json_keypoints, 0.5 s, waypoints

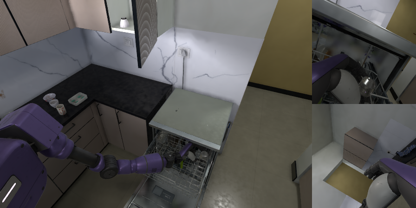R 651 -106 1442, 12 98 17, 99 -13 2, 168, tips 26 -19 216, 37 182 218, 7 183 219, -22 184 213, -49 181 180. L 980 749 626, 88 -5 -48, -11 -99 -10, 69, tips 26 -34 218, 41 -130 219, 11 -129 220, -17 -70 116, -37 -69 104. Camera 680 -138 1949, -8 76 -65, 100 8 -2
{"right": {"points": [636.1, -223.3, 1421.3, 557.9, -93.9, 1440.7, 744.3, -118.3, 1443.7], "thumb": [26.2, -18.5, 216.2], "index": [36.8, 182.3, 218.3], "middle": [7.0, 183.1, 219.3], "ring": [-21.9, 183.8, 212.8], "little": [-49.1, 180.7, 180.0]}, "left": {"points": [874.6, 755.6, 683.7, 974.9, 705.5, 622.0, 984.9, 793.3, 631.0], "thumb": [26.0, -34.4, 217.5], "index": [41.3, -130.0, 218.9], "middle": [11.1, -129.0, 219.5], "ring": [-17.2, -70.4, 115.8], "little": [-37.4, -68.6, 104.4]}}

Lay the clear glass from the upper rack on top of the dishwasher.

{"right": {"points": [636.3, -223.1, 1421.3, 558.0, -93.8, 1440.6, 744.4, -118.0, 1443.7], "thumb": [26.1, -18.5, 216.2]}, "left": {"points": [875.6, 757.1, 683.0, 976.8, 718.2, 622.3, 984.6, 781.9, 628.7], "thumb": [27.1, -48.3, 216.3], "index": [40.6, -121.8, 219.3], "middle": [11.2, -118.8, 218.6], "ring": [-17.2, -70.4, 113.8], "little": [-36.4, -68.6, 102.4]}}
